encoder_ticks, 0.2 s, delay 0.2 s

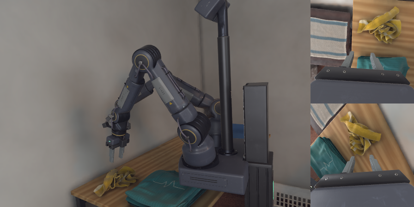R joints -32 65 -37 63 29 67 -51, 584 -21 976, -7 22 -97, 76 -62 -20, 45. L joints -8 26 -11 116 -29 25 9, 460 218 984, 26 -5 -96, -20 -98 -1, 50. Torso joints 594. Base. Camera -249 1125 1404, 46 -88 -15, -89 -45 -8
1685,2788,1631,2761,2380,2808,1471,45,1956,2342,1923,3369,1723,2333,2155,50,594,0,0,2048

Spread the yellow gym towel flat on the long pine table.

1758,2813,1649,2723,2445,2835,1569,45,2027,2413,1988,3273,1748,2394,2025,50,594,0,0,2048
